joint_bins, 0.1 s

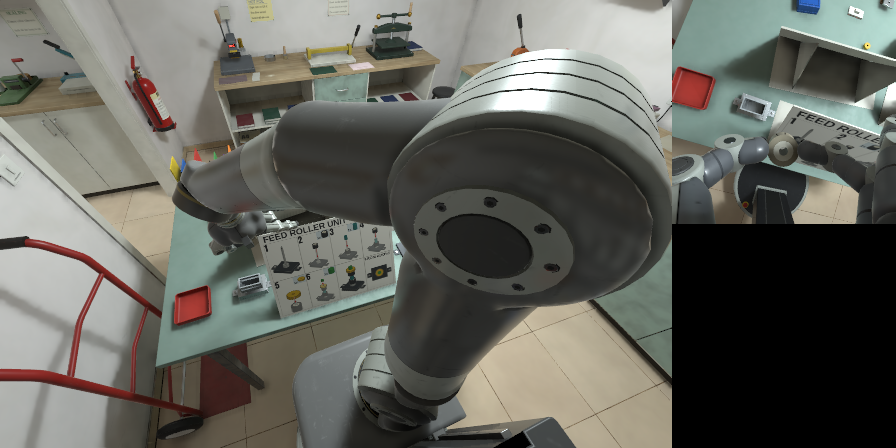R joints -49 -3 -14 127 -37 48 114, 468 200 331, 38 -5 -92, 22 -96 14, 28, tips 0 -27 158, 30 113 167, 0 24 159, -30 113 167. Torso joints 860. Base. Head -20 50. Camera 12 131 865, 60 -22 -77, -34 -94 0

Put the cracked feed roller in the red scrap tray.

127 137 131 121 140 120 104 41 128 128 128 128 128 128 128 128 128 128 128 128 128 128 128 128 128 128
